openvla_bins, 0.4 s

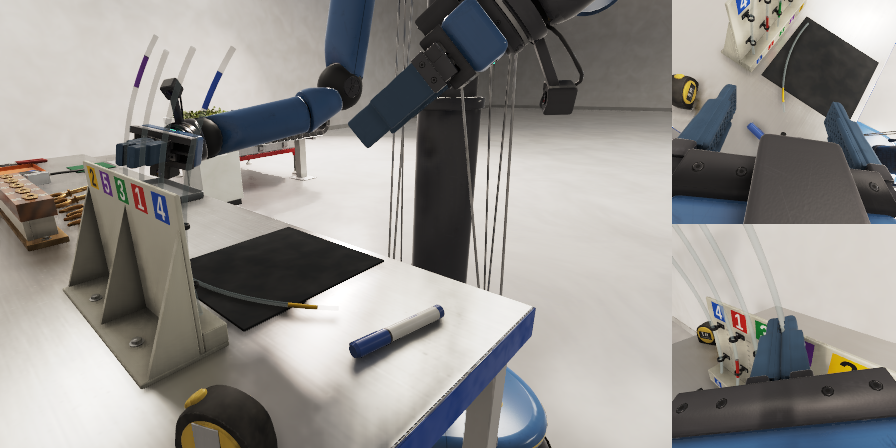R -273 -91 540, -11 29 -95, -97 -22 4, 5. L 46 -101 403, -70 54 46, 34 -32 88, 94. Base. Camera 1133, -3 -94 -33

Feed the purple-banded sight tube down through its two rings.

126 138 132 129 130 121 0 128 128 128 128 128 128 255 128 128 128
